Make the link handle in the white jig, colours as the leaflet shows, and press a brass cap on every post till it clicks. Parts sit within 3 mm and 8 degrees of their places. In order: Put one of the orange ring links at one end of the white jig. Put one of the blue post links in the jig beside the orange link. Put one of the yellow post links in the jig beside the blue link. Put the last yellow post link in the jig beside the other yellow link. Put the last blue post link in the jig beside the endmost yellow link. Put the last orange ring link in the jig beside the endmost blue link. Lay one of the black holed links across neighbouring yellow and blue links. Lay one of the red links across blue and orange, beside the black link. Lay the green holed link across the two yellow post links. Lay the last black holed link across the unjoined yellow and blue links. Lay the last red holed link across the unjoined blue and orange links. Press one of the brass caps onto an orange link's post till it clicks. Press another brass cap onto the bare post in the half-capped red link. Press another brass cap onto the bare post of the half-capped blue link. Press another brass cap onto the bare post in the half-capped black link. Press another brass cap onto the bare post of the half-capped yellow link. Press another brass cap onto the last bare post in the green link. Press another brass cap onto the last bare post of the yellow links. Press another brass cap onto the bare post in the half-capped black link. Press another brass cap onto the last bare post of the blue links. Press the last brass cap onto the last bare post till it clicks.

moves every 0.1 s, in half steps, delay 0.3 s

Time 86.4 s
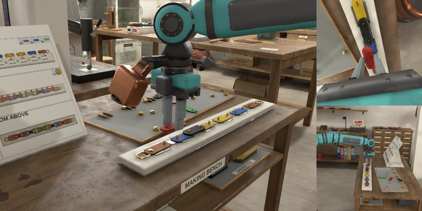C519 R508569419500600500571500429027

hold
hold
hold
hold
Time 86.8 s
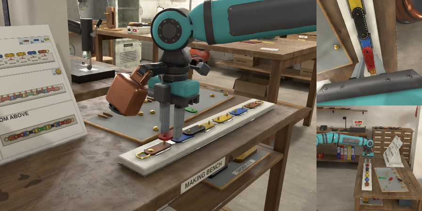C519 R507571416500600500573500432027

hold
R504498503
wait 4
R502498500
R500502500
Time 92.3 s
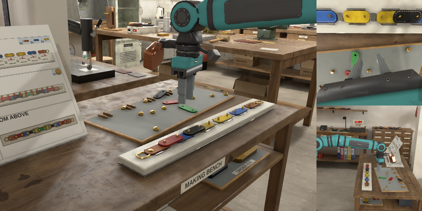C519 R520568471500600499445499417040

R513520547500536500500
R510526534500526500500
R507522520
R504512511502508498500
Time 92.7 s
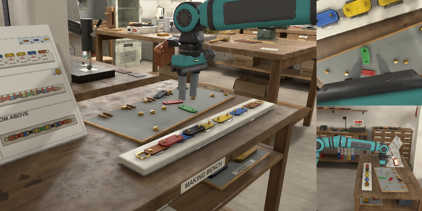C519 R522569481500600499426499433040

hold
hold
R500498498500500500500
hold
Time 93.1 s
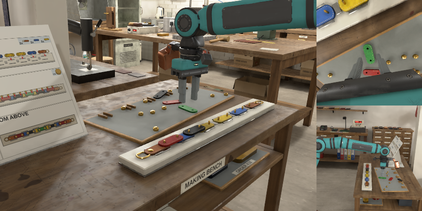C519 R523572484500600500422500438040

hold
R501512496
R501524494500498500500
R503532494
R503532496
R502522498
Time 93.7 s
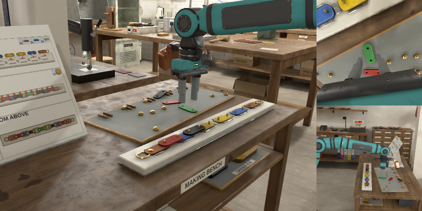C519 R523573484500600500422500438040

R500514498
R500508498
hold
hold
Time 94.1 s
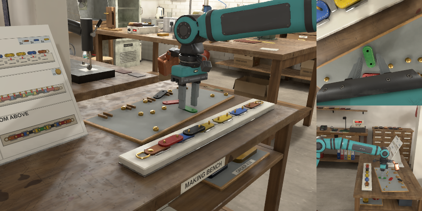C519 R523578483500600500422500437040

R500498498500500500484
hold
hold
hold
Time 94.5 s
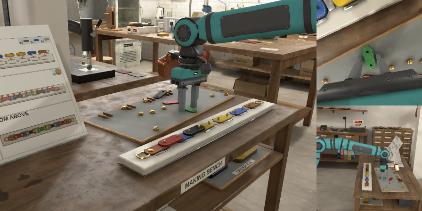C519 R523579483500600500422500437040

hold
R502498498502500500495
hold
hold
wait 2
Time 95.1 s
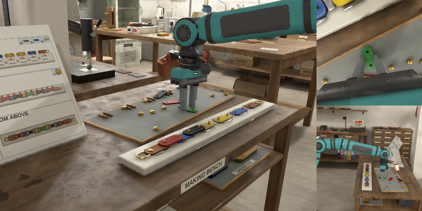C519 R523579483500600500422500437027

hold
R500486498
R501472496
R503454493500506500500
R507442487500512500500
R510442478500522500500
R512450470500532500500
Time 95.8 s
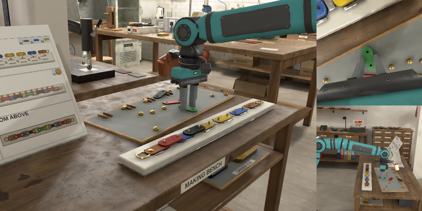C519 R523577483500600500422500437027

R515464462500542500500
R518478457500548500500
R519488455500550500500
R519492453500552500500
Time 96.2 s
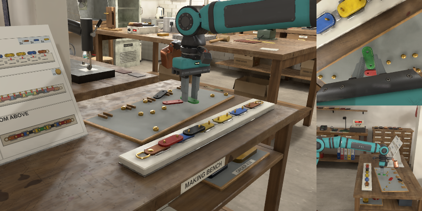C519 R524569481500600500416500446027

R519496453500552500500
R519498453500554500500
R521496451500554500500
R521498451500554500500
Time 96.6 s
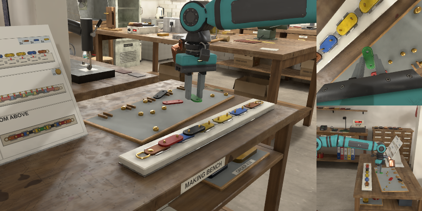C519 R527567474500600500405500470027

R521496451500554500500
R521496451500554500500
R519496453500554500500
R519498453500552500500
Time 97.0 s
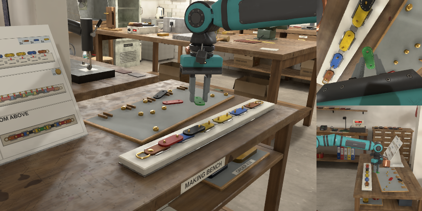C519 R530567467500600500400500501027

R521498453500552500500
R521498453500552500500
R521498451498554500500
R519498453498554500500
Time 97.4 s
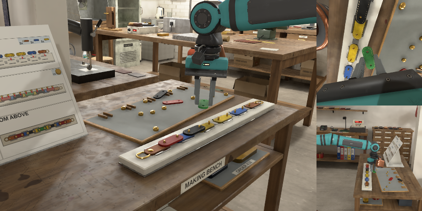C519 R532567461500600500403500525027

R519504455498550500500
R518508461500544500500
R514514468500536500500
R511518476500526500500
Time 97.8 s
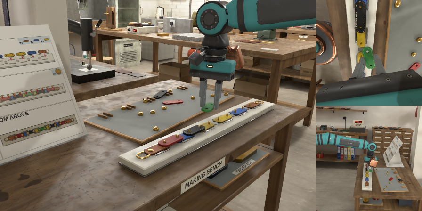C519 R536568453500600500416500554027

R507516485500516500500
hold
hold
hold
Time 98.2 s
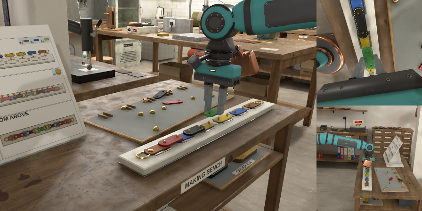C519 R537570449500600500426500567027

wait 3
R500498498
hold
hold
R501500496
R501504496
R501508496500502500500
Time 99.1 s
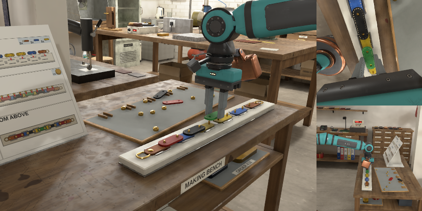C519 R537571448500600500426500568027

R500510498
R502510498
R502510498
R502510498
R502512498
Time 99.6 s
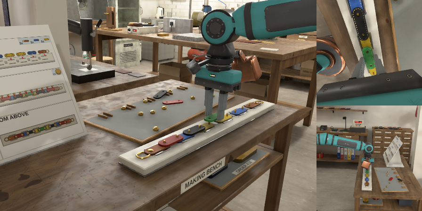C519 R537572448500600500427500568027

hold
hold
hold
hold
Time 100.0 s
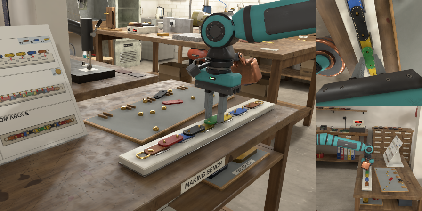C519 R537574448500600500427500568027

R500498498500500500513
hold
hold
hold
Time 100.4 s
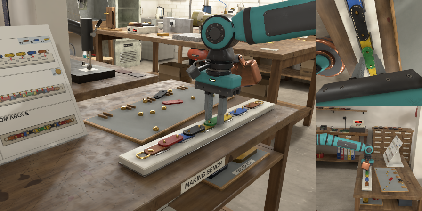C519 R537575448500600500427500568040

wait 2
R502488500
R500476502
R495466513500498500500
R487462526502496498500
R474464552502494498500
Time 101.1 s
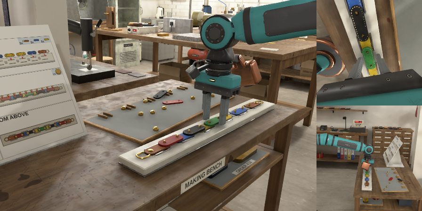C519 R537574448500600500427500568040

R462470574503492496500
R449478596505490497500
R442486611505488495500
R439492621505486495500
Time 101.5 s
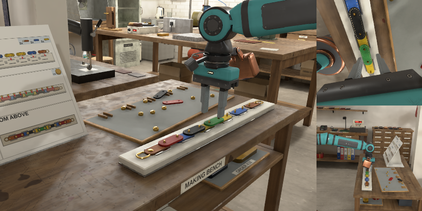C519 R535569452501600501426500567040

R436496624505486495500
R436498626507486495500
R436498626507486495500
R434498626507486495500
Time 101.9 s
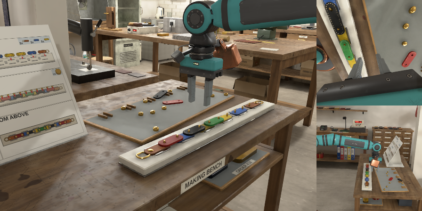C519 R526567469503600502422501562040

R434498626507488495500
R434500626507488495500
R436502624507488495500
R440506615507488497500
